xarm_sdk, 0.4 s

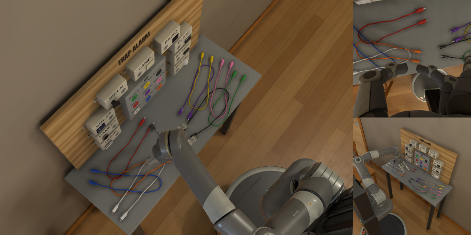R 545 286 137, 23 -7 -97, -12 -99 4, 18, tips 0 -22 158, 30 125 157, 0 20 160, -30 125 157. Base. Camera 237 573 1490, 25 -29 -92, -70 -71 3
arm.set_servo_cartesian([545.1, 285.7, 136.9, 177.6, -13.9, -6.3])
arm.set_gripper_position(102)
arm.move_thumb(0.0, -22.0, 157.9)
arm.move_index(30.3, 124.7, 156.7)
arm.move_middle(0.0, 19.5, 159.6)
arm.move_ring(-30.3, 124.6, 156.7)
base.move(0.0, 0.0, 0.0)

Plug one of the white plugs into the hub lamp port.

arm.set_servo_cartesian([545.0, 285.7, 98.3, 177.6, -13.9, -6.3])
arm.set_gripper_position(98)
arm.move_thumb(0.0, -21.7, 157.9)
arm.move_index(30.3, 123.8, 156.8)
arm.move_middle(0.0, 19.7, 159.7)
arm.move_ring(-30.3, 123.8, 156.8)
base.move(0.1, 0.0, 0.0)
